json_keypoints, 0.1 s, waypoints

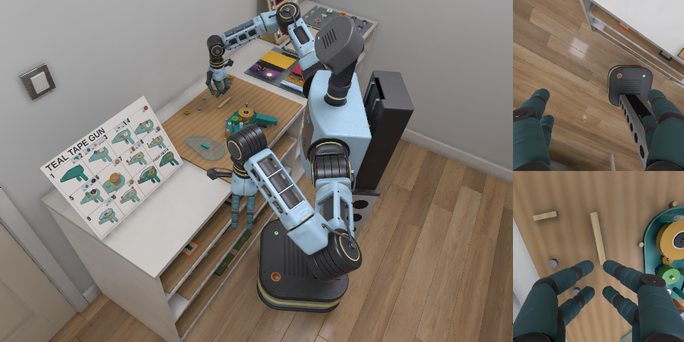R 462 -422 94, -2 -1 -100, -77 64 1, 10, tips 19 -13 131, 19 13 131, -19 13 131, -19 -13 131. L 303 330 297, 0 0 -100, 0 -100 0, 112, tips 19 66 131, 19 -66 131, -19 -66 131, -19 66 131. Base. Camera 287 893 1064, -1 -66 -75, -100 -5 6
{"right": {"points": [464.1, -420.7, 214.1, 473.8, -431.3, 94.1, 450.5, -412.0, 94.3], "thumb": [18.7, -13.3, 130.7], "index": [18.6, 13.3, 131.1], "middle": [-18.6, 12.8, 130.9], "ring": [-18.6, -12.7, 130.9]}, "left": {"points": [302.6, 329.4, 417.1, 302.6, 263.8, 297.0, 302.5, 395.5, 297.2], "thumb": [18.6, 66.1, 131.0], "index": [18.6, -66.1, 131.1], "middle": [-18.6, -66.1, 131.1], "ring": [-18.6, 66.1, 131.0]}, "base": [0.0, 0.0, 0.000]}

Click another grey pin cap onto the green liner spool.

{"right": {"points": [516.2, -389.8, 204.2, 530.7, -395.5, 84.2, 502.0, -384.4, 84.2], "thumb": [18.7, -13.4, 130.9], "index": [18.6, 14.0, 130.9], "middle": [-18.6, 12.9, 130.8], "ring": [-18.6, -12.8, 130.8]}, "left": {"points": [302.5, 329.0, 417.3, 302.3, 263.2, 297.3, 302.2, 394.9, 297.4]}, "base": [0.1, 0.2, 0.000]}
